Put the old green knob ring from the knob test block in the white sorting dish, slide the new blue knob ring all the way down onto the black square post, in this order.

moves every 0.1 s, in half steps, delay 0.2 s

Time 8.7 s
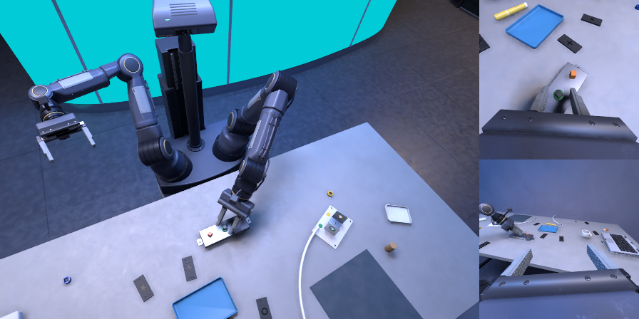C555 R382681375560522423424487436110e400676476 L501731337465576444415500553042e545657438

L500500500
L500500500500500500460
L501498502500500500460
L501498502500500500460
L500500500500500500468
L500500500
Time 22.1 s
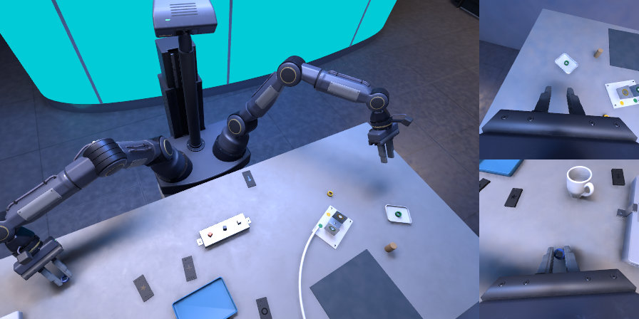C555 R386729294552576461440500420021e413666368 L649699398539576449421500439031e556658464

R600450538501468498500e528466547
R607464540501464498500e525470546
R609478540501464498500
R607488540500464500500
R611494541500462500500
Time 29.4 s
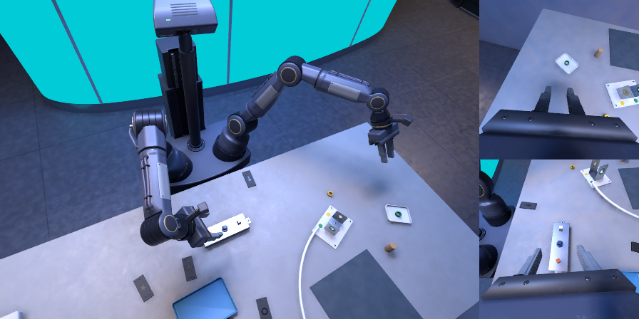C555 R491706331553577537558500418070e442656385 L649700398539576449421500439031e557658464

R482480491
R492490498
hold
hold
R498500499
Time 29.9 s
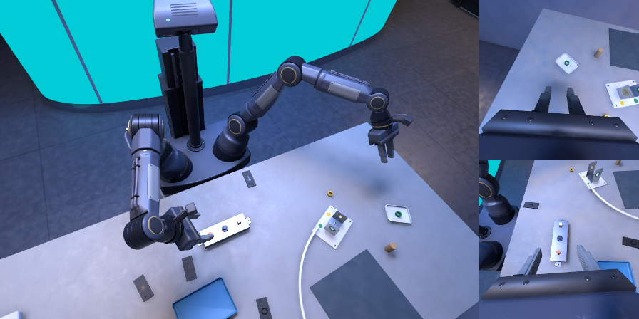C555 R487701328553576537558500418070e441657383 L649700398539576449421500439031e557658464

hold
hold
hold
hold
hold
hold
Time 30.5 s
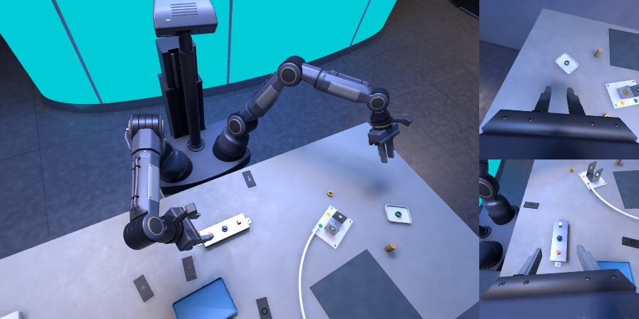C555 R487701328553576537558500418070e441657383 L649700398539576449421500439031e557658464

hold
hold
hold
hold
hold
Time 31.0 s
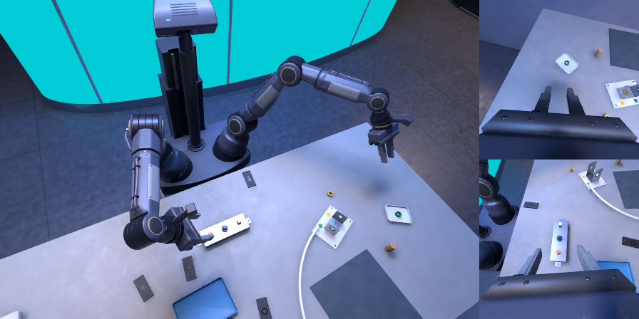C555 R487701328553576537558500418070e441657383 L649700398539576449421500439031e557658464

done
